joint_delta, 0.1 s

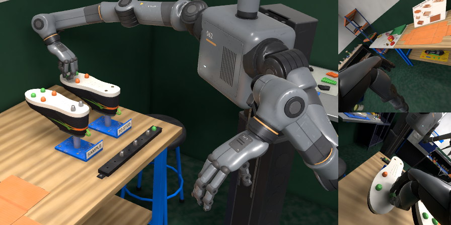R joints 51 74 -75 29 -54 107 23, 451 -567 194, 1 -1 -100, -49 87 -1, 8, tips 12 32 123, 24 57 124, 6 57 124, -13 41 58. L joints -6 50 42 131 64 -102 10, 412 474 382, 0 0 -100, -100 0 0, 96, tips 17 13 122, 29 -106 123, 6 -107 125, -18 -107 121. Torso joints 749. Base. Camera 879 1078 978, -42 -77 -49, -89 45 5

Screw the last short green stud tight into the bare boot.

R375573590611646355761492t508517495i499494498m500492497r500500499 L503504495500499500504500 B500500500
